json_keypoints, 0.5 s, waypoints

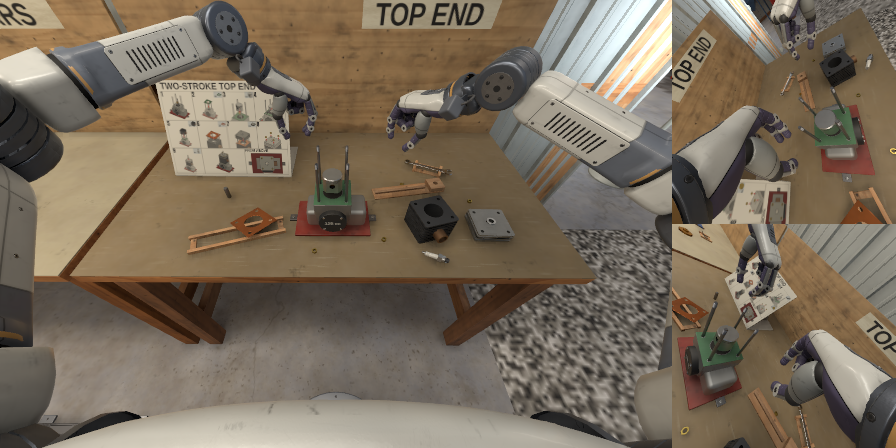R 628 -145 265, 19 18 -97, 71 65 26, 17, tips 15 24 124, 15 69 126, 7 43 74, -10 41 66, -21 39 60. L 661 92 267, 2 1 -100, -44 90 0, 34, tips 15 -22 125, 24 -71 126, 7 -71 126, -10 -41 66, -21 -39 60. Base. Head 0 50. Camera 127 -1 569, 64 0 -77, 0 -100 0
{"right": {"points": [605.8, -166.3, 380.4, 615.1, -156.9, 259.7, 641.5, -132.8, 269.3], "thumb": [14.8, 24.1, 124.1], "index": [15.2, 69.3, 125.8], "middle": [6.7, 43.2, 74.2], "ring": [-9.5, 40.8, 65.9], "little": [-20.9, 39.0, 59.7]}, "left": {"points": [658.5, 90.9, 387.1, 649.7, 115.7, 267.0, 673.1, 67.5, 267.2], "thumb": [15.2, -22.2, 124.7], "index": [23.9, -70.7, 125.6], "middle": [6.6, -70.8, 125.9], "ring": [-9.5, -40.6, 65.6], "little": [-21.3, -39.2, 59.5]}, "base": [0.0, 0.0, 0.000], "head": [-0.001, 0.879]}

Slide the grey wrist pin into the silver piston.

{"right": {"points": [618.2, -108.0, 386.0, 603.9, -119.0, 265.9, 634.4, -97.9, 266.1], "thumb": [14.8, 24.5, 124.9], "index": [15.1, 69.5, 125.3], "middle": [6.7, 43.2, 74.3], "little": [-20.6, 39.0, 59.8]}, "left": {"points": [692.2, 233.2, 330.9, 674.3, 250.4, 210.8, 712.7, 218.4, 210.9], "thumb": [15.2, -24.2, 124.5], "index": [23.3, -69.4, 125.5], "middle": [6.6, -69.1, 124.8], "ring": [-9.5, -40.6, 66.6], "little": [-20.8, -39.2, 59.8]}, "head": [-0.002, 0.879]}
